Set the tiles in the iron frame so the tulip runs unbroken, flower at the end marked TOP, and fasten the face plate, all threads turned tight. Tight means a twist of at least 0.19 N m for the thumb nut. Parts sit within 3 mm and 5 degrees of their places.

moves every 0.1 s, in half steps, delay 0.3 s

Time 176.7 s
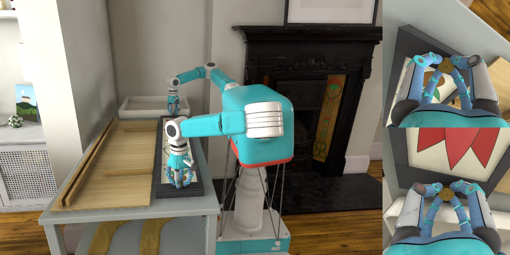C521 R471626647500600500417500556020t500483623i517500623m500516623r484500623e534559678 L489626440500600500473500404021t500517623i518500623m500482623r483500623e547551402

R500496500500620500500e501494498 L503498499500620500500t500483491i478500487m500523487r523500486
R500496500500620500500 L503498499500620500500
R500496500500620500500 L501496498500620500500e500500500
R499496502500620500500 L501496498500620500500
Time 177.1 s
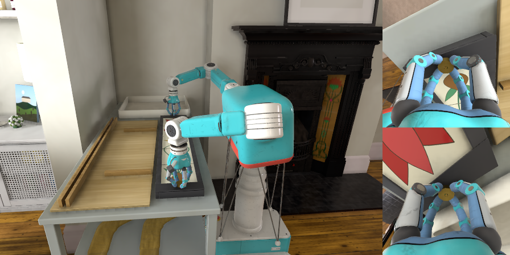C521 R471626647501600500491500600020t500483623i517500623m500516623r484500623e534559678 L489626440500600500408500461021t500517623i518500623m500483623r483500623e547552402

R499496502500620500500 L501496498500620500500
R499496502500620500500 L501496498500620500500
R499496502500620500500 L501496498500618500500e500500500
R499496502500620500500 L501496498500618500500
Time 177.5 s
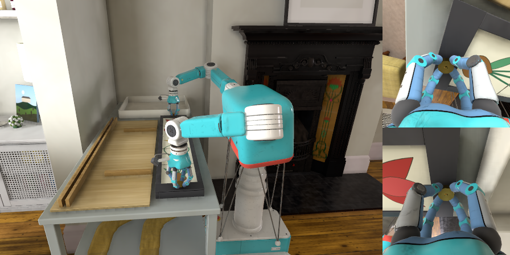C521 R471626646501600500572500569020t500483623i517500623m500516623r484500623e534558678 L489626440500600500412500548021t500517623i518500622m500483623r483500623e547553401

R499496502500620500500e501494498 L501498498500620500500
R501496503500620500500 L501498498500620500500
R501496503500620500500 L500496500500620500500e500500500
R501496503500620500500 L500496500502620501500
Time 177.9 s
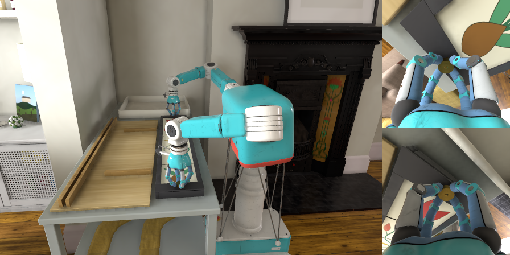C521 R471627646500600500599500487020t500483623i517500623m500516623r484500623e534558678 L490626440501600500482500598021t500517623i518500622m500483623r483500623e547553401

R501496503501620498500 L500496500502620501500
R501496503501620498500 L500496500499620502500
R501496503500620500500e501494498 L500498500499620502500e497498501
R501496503500620500500 L500498500500620500500i479499489m499522487
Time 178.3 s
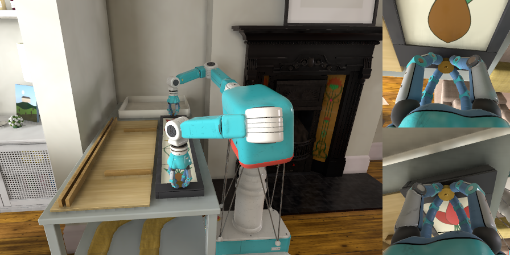C521 R471627646500600500552500414020t500483623i517500623m500516623r484500623e534558678 L490626440501600500565499576021t500517623i518500622m500483623r483500623e548554401

R501496503498620499500 L500496500500620500500
R502496501498612499500 L500496500500612500500
R502496501500570500500 L500498500500570500500
R502496501500526500500 L500498500500526500500
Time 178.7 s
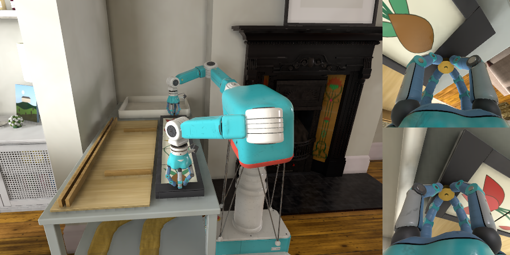C521 R471627646500600500465500406020t500483623i517500623m500516623r484500623e534557678 L490626440500600500600500496021t500517623i518500622m500483622r483500623e548555400

hold
Lt500483490i478499488m499522487r522499487
Rt500513493i482500491m500481490r518500490 Lt500487493i483499492m499517491r517499491
Rt500505498i493500497m500493497r506500497 Lt500495498i494500498m500506498r506500498
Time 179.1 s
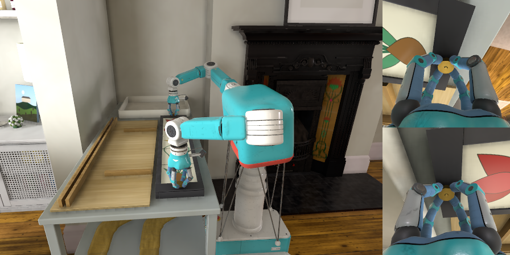C521 R471627646500600500429500429020t500483623i517500623m500516623r484500623e534557678 L489626440500600500589500455021t500517623i518500623m500483622r484500623e548555400

R502496501500498500500t500499500i501500500m500501500r499500500 L502496501500496500500t500501500i501500500m500499500r499500500
Rt500498500i502500500m500502500r498500500 Lt500502500i502500500m500498500r498500500
R502496501500490500500t500497500i503500500m500503500r497500500 L502498501500488500500t500503500i503500500m500497500r497500500
R502494501500448500500t500496500i503500500m500503500r496500500 L502496501500448500500t500504500i504500500m500496500r497500500e502494501
R502494501502404501500t500493500i507500500m500508500r492500500 L502494501500406500500t500506500i506500500m500494500r493500500
R502494501501384503500i506500500m500506500 L501494503500386500500t500505500
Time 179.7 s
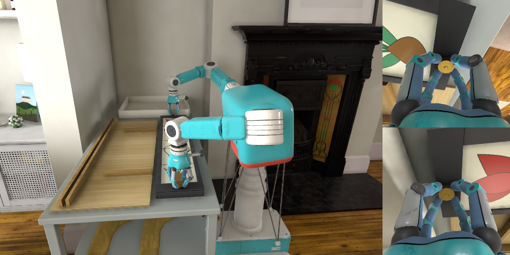C521 R471626647500600500431500428025t500481623i520500623m500519624r482500623e534557678 L489626440500600500590500457025t500520623i520500623m500480623r481500623e548555400

R503496499500382500500e501494498 L502498501500380500500m500496500
R503498499500380500500 L502498501500380500500e501492503
R501496498501380503500 L501496498500380500500t500501500
R502498501502380501500 L500496500500380500500
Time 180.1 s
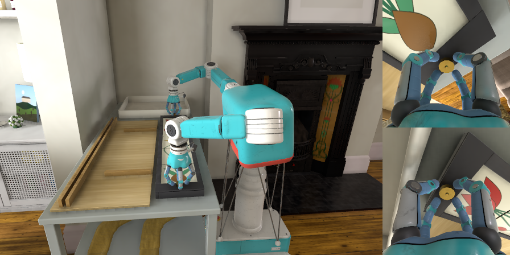C521 R471626647500600500493500400038t500474623i526500623m500525624r475500623e535558678 L489626440500600500597500524037t500525623i525500623m500475623r475500623e548555400

R502498501502380501500 L502498501500380500500
R500498500500380500500 L502498501500382500500
R502498501500380500500 L502496501500382500500e501492503
R503498499500382500500 L502496501500380500500
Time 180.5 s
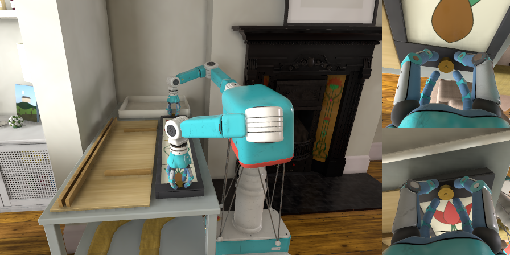C521 R471626647500600500574500432039t500474623i527500623m500526624r473500623e535557678 L489626440500600500541500591039t500527623i526500623m500474623r474500623e548554401

R502496501499380502500 L500496500498380499500
R502496501499380502500e501494498 L503498499498380499500
R500496500501380503500 L503498499499380502500
R501496498502380501500 L502498501499380502500
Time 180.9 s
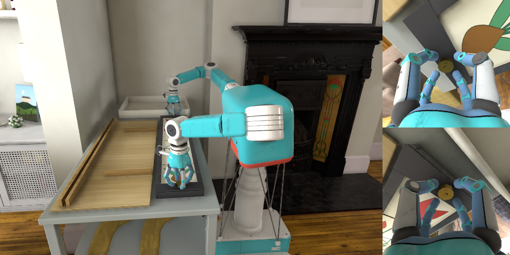C521 R471626647500600500599500515039t500474623i527500623m500526624r473500623e534558678 L489626440500600500455500589040t500527623i526500623m500474623r474500623e548553401

R502498501502380501500 L500498500500382500500e498492504
R502498501500380500500 L500496500500382500500
R502498501500382500500 L502496501500380500500
R500498500500382500500 L502498501500380500500
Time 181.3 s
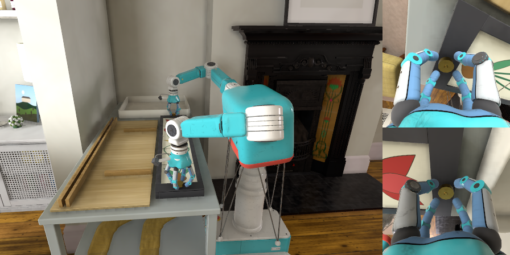C521 R471626647500600500550500587039t500474623i527500623m500526624r473500623e534558678 L490626440500600500402500521040t500527623i526500623m500474623r474500623e548553401

R500498500499380502500 L500498500500380500500e499494502
R503498499499380502500 L502498501500380500500
R503496499501380503500t500505500i495500500m500495500r504500500 L502496501500380500500t500496500i496500500m500504500r504500500
R502496501502380501500t500506500i494500500m500494500r505500500e499494497 L503498499500380500500t500495500i495500500r505500500
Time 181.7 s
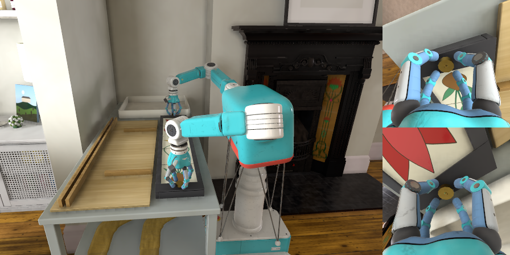C521 R471626647500600500464500593039t500474623i527500623m500526624r473500623e534559678 L489626440500600500422500437040t500527623i526500623m500474623r474500623e548552401

R500498500502380501500t500506500i494500500m500494500r505500500 L501498498500380500500t500495500i495500500m500505500r505500500
R500496500500380500500t500506500i494500500m500494500r505500500 L500498500500382500500t500495500i495500500m500505500r505500500e498492504
R502498501500388500500t500506500i494500500m500494500r505500500 L502498501500390500500t500495500i495500500m500505500r505500500
R500498500500432500500t500506500i494500500m500494500r505500500 L502496501500432500500t500495500i495500500m500505500r505500500
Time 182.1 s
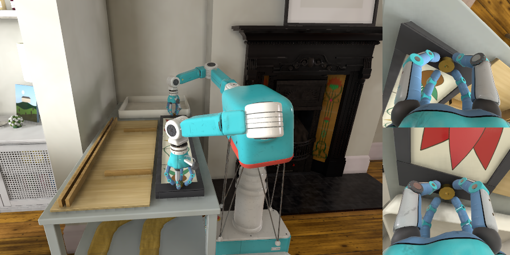C521 R471626647500600500405500530030t500478623i523500624m500522624r477500623e535559678 L489626440500600500501500400033t500523623i523500623m500476623r477500623e548552402

R502498501500486500500t500501499i499500499m500498499r505500500 L503496499500484500500t500500499i495500500m500505500r506500500
R502498501500546500500r506500500 L500498500500546500500t500501500i499500500m500505500r501500500
R502498501500594500500t500507497i491500496m500490496r506500497 L502498501500594500500t500493497i491500495m500508496r510500495
R503498499500616500500t500514494i481500491m500481491r514500492 L503498499500616500500t500485494i482500490m500516491r518500490e500500500
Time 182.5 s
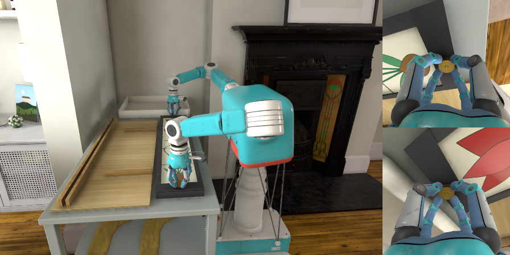C521 R471626647500600500405500468023t500482624i519500624m500518625r482500624e535559678 L490626440500600500559500419024t500519624i518500624m500481623r481500624e548551402

R501498498500620500500t500519491i474500486m500474486r521500487 L502498501500620500500m500516491r518500490
R500498500500620500500t500520490i473500485m500473484r523500486 L502496501500620500500t500487494i482500491m500517491r519500490
R500496500498620499500t500519490i474500485 L500496500500620500500t500488494i483500491m500516492r517500491
R501496503498620499500e501494498 L500496500500620500500e500500500
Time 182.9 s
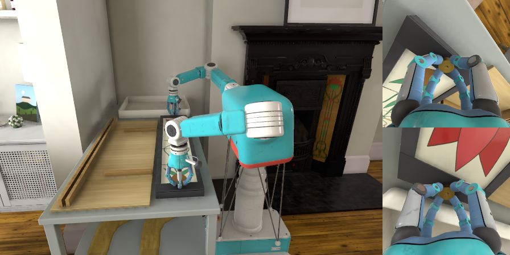C521 R471626647500600500406500535021t500483623i518500623m500517624r484500623e535559679 L490626440500600500495500400021t500517623i517500623m500483623r483500623e548551402

R501498503500620500500 L500496500502620501500t500486493i481500490m500518490r519500490
R501498503500620500500 L500496500502620501500t500488494i483500491m500516491r517500491
R501498503500620500500 L502496501499620502500t500487494i482500491m500517491r518500491
R501498503500620500500 L502496501499620502500t500488494i483501491m500516491r517501491e500500500
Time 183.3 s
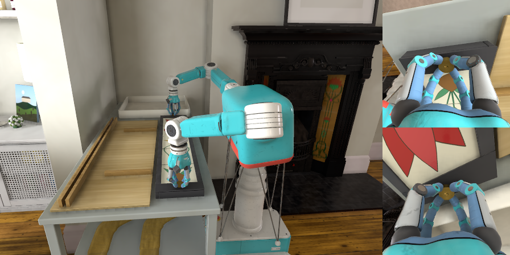C521 R471626646500600500469500595020t500484624i517500623m500517624r484500623e535559678 L490626440501600500419500441020t500517623i517500623m500483623r483500623e547552402

R501498503500620500500 L500496500500620500500
R501498503498620499500 L499496502500620500500t500487494i482501491m500517491r518501491
R501498503499620497500 L501496503500620500500t500488494i483501491m500516491r517501491
R501498503501620498500e499494497 L502496501500620500500t500487493i481501490m500518490r519501489e500500500
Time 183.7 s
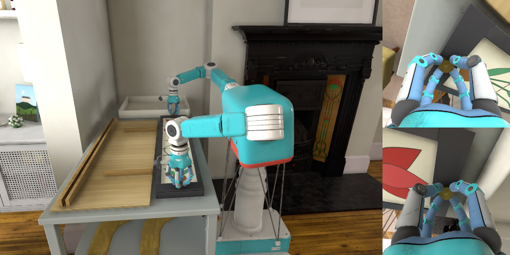C521 R471626646500600500555500584020t500484624i517500623m500517624r484500623e535558678 L490626440500600500404500527020t500517623i517500623m500483623r483500623e548553401

R501498503500620500500 L502496501500620500500t500485492i479501488m500521488r522501488
R503498503500620500500 L501496503500620500500t500487493i481501490m500518490r519501490
R503498503498620499500 L502496501500620500500t500488494i483501491m500516491r517501491
R504498502499620497500 L502496501500620500500i482501491m500517491r518501491e500500500
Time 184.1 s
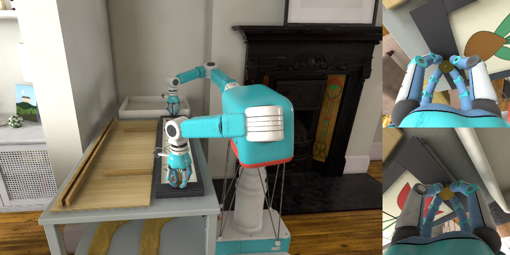C521 R471626646500600500600500510020t500484624i517500623m500517624r484500623e534558678 L490626440500600500461500592020t500517623i517500623m500483623r483500623e548553401

R504498502501620498500 L502496501500620500500t500486493i480501489m500520489r520501489
R504498502501620498500 L502496501500620500500t500488494i482501491m500517491r518501491
R504498502500620500500e501494498 L502496501500620500500i482501491r518501490
R502498501498620499500 L502496501500620500500t500486493i480501489m500519489r520501489
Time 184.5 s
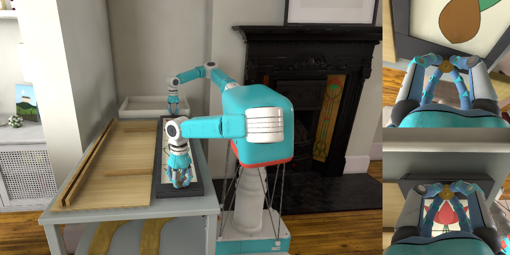C521 R471626646500600500570500428020t500484624i517500623m500517624r484500623e534558678 L489626440500600500547500588020t500517623i517500623m500483623r483500623e548554401

R502498501498620499500 L502496501500620500500t500488494i482501491m500517491r518501490e499498502
R502498501500620500500 L502496501500620500500i483501491m500516491r517501491
R502498501500612500500 L502496501500612500500i483501491r517501491
R502498501500570500500 L502496501500570500500t500487493i481501490m500518490r520501489
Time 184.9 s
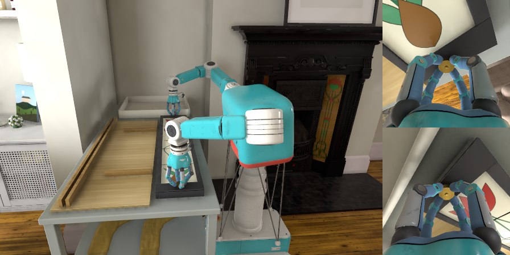C521 R471626647500600500487500401020t500484624i517500623m500517624r484500623e534557678 L489626440500600500598500518020t500517623i517500623m500483623r483500623e548555400

R502498501500526500500 Lt500488494i483501491m500516491r517501491
L502496501500504500500i483501491r517501491
Ri475500486m501474484r523500485 Li483501491r517501491
Li483501492r517501491
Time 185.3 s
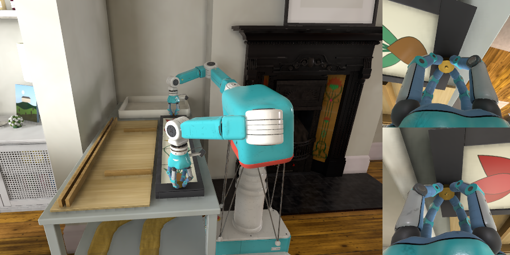C521 R471626647500600501430501428020t500484624i517500623m500517624r484500623e534557678 L489626440500600500590500455020t500517623i517500623m500483622r483500623e548555400

Rt500515493i481500491m501479490r518500490 Lt500491496i487501494m500512494r513501494
Rt500505498i493500497m500493497r506500497 Lt500497499i495500498m500504498r505500498
R502498501499498502500t500499500i501500500m500501500r499500500 L502496501500498500500t500501500i501500500m500499500r499500500
R502498501500496500500t500498500i502500500m500502500r498500500 L502496501500496500500t500502500i502500500m500498500r498500500
R502498501500488500500t500497500i503500500m500503500r497500500 L502498501500488500500t500503500i503500500m500497500r497500500
R503498499500448500500t500496500i503500500m500503500r496500500 L500498500500450500500t500504500i504500500m500496500r496500500
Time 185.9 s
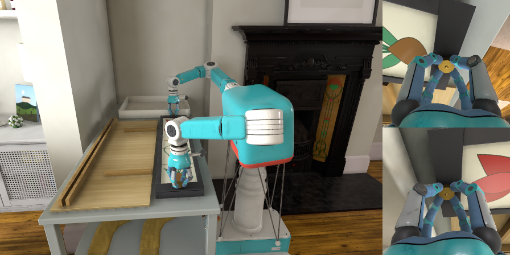C521 R471626647500600501430501429021t500483624i518500624m500518624r483500623e534557678 L489626440500600500589500455022t500518623i517500623m500482623r482500623e548555400

R503498499500406500500t500491499i508500499m500508499r491500500e501496498 L500498500500406500500t500507500i507500500m500493500r493500500e499494502
R502496501500386500500t500493499i506500499m500506499r493500500 L500498500500386500500
R500496500499382502500 L502496501500380500500
R500498500499380502500t500499500 L503498499500380500500
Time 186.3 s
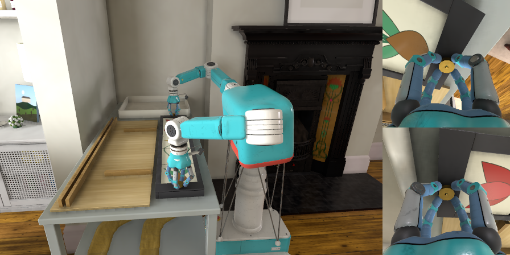C521 R471626647500600500452500412029t500479624i522500624m500522624r479500623e534558678 L489626440500600500598500481030t500522623i521500623m500479623r478500624e548555400

R500496500501380503500 L503498499500380500500i501500500e499496502
R502496501502380501500 L500498500500380500500
R503498499502380501500 L502496501499380502500
R503498499500380500500 L502498501500382500500e499496502
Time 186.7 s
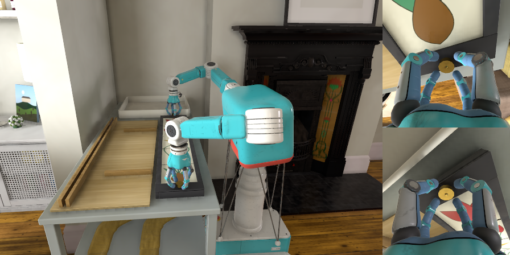C521 R471626647500600500537500407040t500473623i527500623m500527623r473500623e535558678 L489626440500600500577500564039t500527623i526500623m500474623r473500624e548555400

R500496500499380502500 L502498501500382500500
R500498500499380502500 L500496500500380500500
R502498501502380501500e501494498 L503498499500380500500
R502496501502380501500 L503498499500380500500e501494503
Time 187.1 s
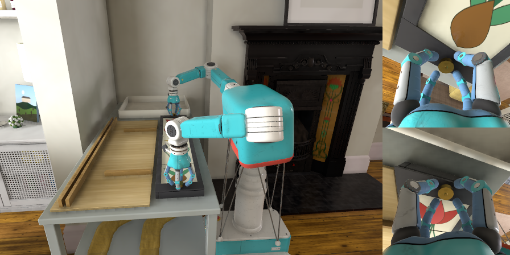C521 R471626646500600500596500471040t500473623i527500623m500527623r473500623e534558678 L489626440500600500499500600039t500527623i526500623m500474623r473500624e548554401

R501496498499380502500 L502496501500380500500
R502498501500382500500 L499496502500380500500
R502498501502382501500 L500498500500382500500
R502498501502380501500 L503498499500382500500e498494504
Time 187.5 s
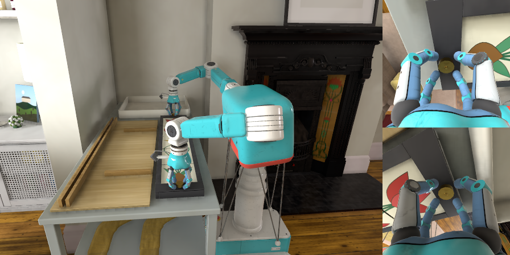C521 R471626646500600500582500557040t500473623i527500623m500527623r473500623e534558678 L489626440500600500421500561039t500527623i526500623m500474623r473500624e548553401

R502498501500380500500 L503498499500380500500
R500496500499380502500 L502496501500380500500
R501496498499380502500 L502498501500380500500
R503498499500380500500e500496500 L502498501500380500500e498494504
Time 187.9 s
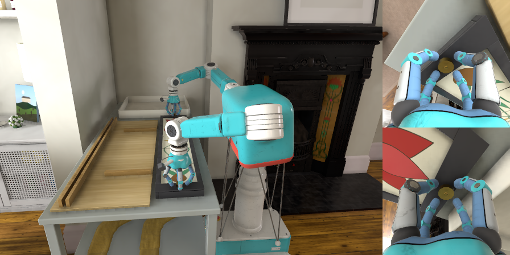C521 R471626647500600501507499600040t500473623i527500623m500527623r473500623e534559678 L489626440500600500403500477039t500527623i526500623m500474623r473500624e548552401

R502498501502380501500t500504500i497500500m500495500r504500500 L500498500500380500500t500495500i496500500m500503500r505500500
R500496500502380501500t500505500i496500500r505500500 L500496500500380500500i495500500m500504501r506500500
R502498501500380500500t500505500i496500500m500495500 L503498499500382500500t500495500i495500500r506500500
R500498500500380500500t500505500i496500500m500494500r505500500 L503498499500382500500t500495500i495500500m500505500r506500500e498494504
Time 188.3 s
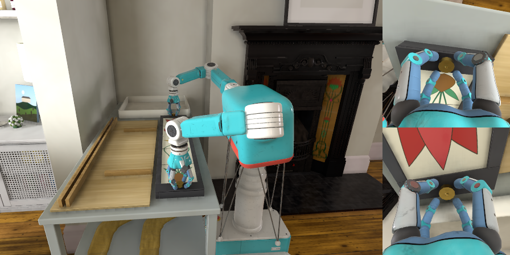C521 R471626646500600500427500568040t500473623i527500623m500527623r473500623e535559678 L489626440500600500457500410039t500527623i526500623m500474623r473500624e548552402

R502496501500390500500t500505500i496500500m500495500r505500500 L502498501500388500500t500495500i495500500m500506500r506500500
R502498501500432500500t500505500i496500500m500494500r505500500 L499496502500430500500t500495500i495500500m500506500r506500500
R502498501500484500500t500505500i496500500m500499499r505500500 L502496501500484500500t500499500i495500500m500506500r502500500
R500498500500546500500t500500499i495500500m500499499r505500500 L502498501500546500500i500500499m500506499r501500499
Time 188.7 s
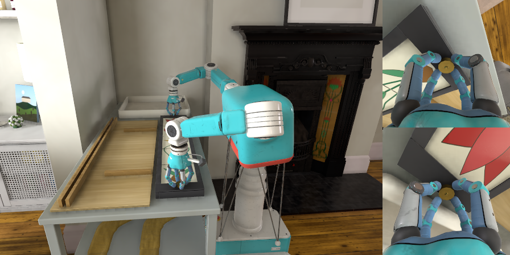C521 R471626647500600500401500486027t500480623i522500623m500520623r479500623e534559679 L489626440500600500542500409028t500520623i520500623m500479624r480500624e548551402

R500498500500596500500t500505498i495500498m500492497r505500498e501494498 L502498501500596500500t500494497i493500497m500507497r509500496
R501498498500616500500t500511494i487500493m500483492r514500492 L501498498500616500500t500486494i484500492m500515492r519500491e500500500
R503498499500618500500t500517491i479500488m500476487r521500487 L501498498500620500500t500481490i476500486m500523486r526500485
R500498500500620500500t500518490i477500487m500475486r523500486 L502496501500620500500t500482490i475500485m500525484r526500484
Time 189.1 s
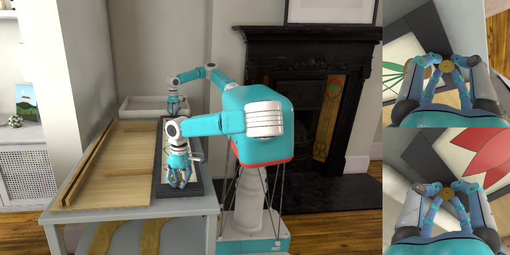C521 R471626647500600500400500491025t500482624i520500624m500520623r482500624e534560679 L489626440500600500538500407023t500520624i519500624m500483624r481500624e547551402

R500496500500620500500 L502496501500620500500m500524485
R500496500500620500500i478500488 L500496500500620500500i476500486
R502496501500620500500 L500496500500620500500e500498500
R502496501500620500500 L500496500500620500500r525500485
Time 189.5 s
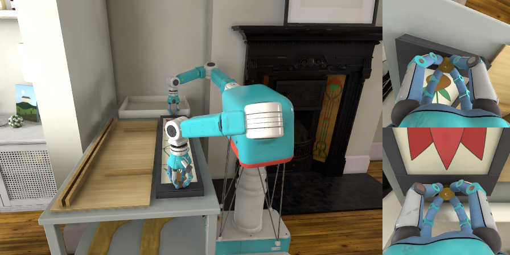C521 R471626646500600501431500572020t500483623i518500622m500517623r484500622e534559678 L489626440500600500452500412020t500517623i517500623m500484623r484500623e547552402

R501496503499620502500 L500496500500620500500
R501496503500620500500 L500496500502620501500
R501496503498620499500e501494498 L500496500502620501500e502500501
R501496503498620499500 L500496500499620502500
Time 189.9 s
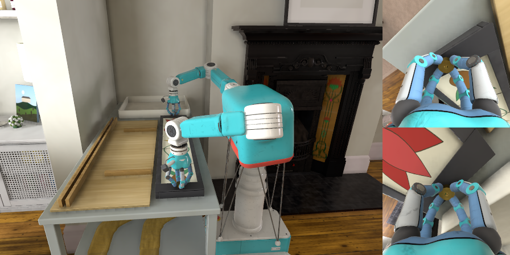C521 R471626646500600500513500599020t500483623i518500622m500517623r484500622e534559678 L490626440501600500401501483020t500517623i517500623m500484623r484500623e547552401

R501496503500620500500 L500496500499620502500
R501496503501620498500 L500496500500620500500
R501496503500620500500 L499496502500620500500
R503496503500620500500 L499496502500620500500e497498501
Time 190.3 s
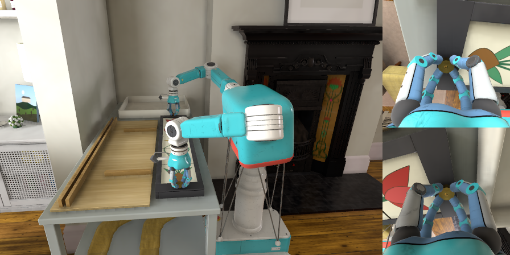C521 R471626646500600500585500552020t500483623i518500622m500517623r484500622e534558678 L490626440500600500425500566020t500517623i517500623m500483623r484500623e548553401

R504496502500620500500 L499496502500620500500
R504496502498620499500 L499496502500620500500
R504496502498620499500e501494498 L499496502502620501500
R504496502499620497500 L501496503502620501500
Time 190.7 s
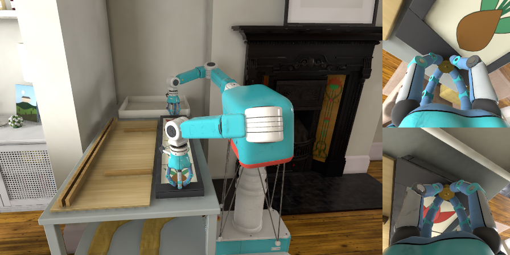C521 R471626646500600500594500466020t500483623i518500622m500517623r484500622e534558678 L490626440501600500505500600020t500517623i517500623m500483623r484500623e547554401

R504496502499620497500 L501496503502620501500e503498499
R504496502500620500500 L501496503500620500500
R504496500500620500500 L501496503499620502500
R503496499498620499500 L502496501500620500500
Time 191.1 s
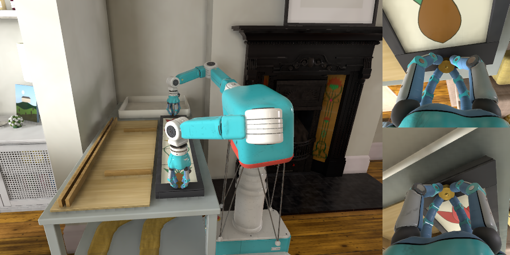C521 R471626646500600500532500405020t500483623i518500622m500517623r484500622e534557678 L489626440500600500581500559020t500517623i517500623m500484623r484500623e548555400

R503496499498612499500 L502496501500612500500e500498500
R503496499500570500500 L502496501500570500500
R503496499500526500500 L502496501500526500500
hold
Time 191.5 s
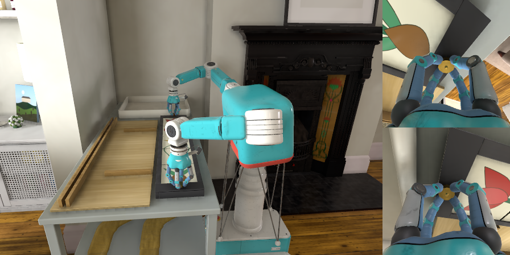C521 R471626647500600500447500415020t500484623i518500622m500517623r484500622e534558678 L489627440500600500597500474020t500517623i517500623m500484623r484500623e548555400

hold
R503496499500498500500t500513494i483499491m500482491r517499491 Lt500487494i482501491m500519490r520501490
Rt500504498i494500497m500493497r506500497 L502496501502498501500t500495498i493500497m500507497r507500497
R503496499500498500500t500499500i501500500m500501500r499500500 L502496501502496501500t500501500i501500500m500499500r499500500
R503496499500488500500t500498500i502500500m500502500r498500500 L502496501500488500500t500502500i502500500m500498500r498500500
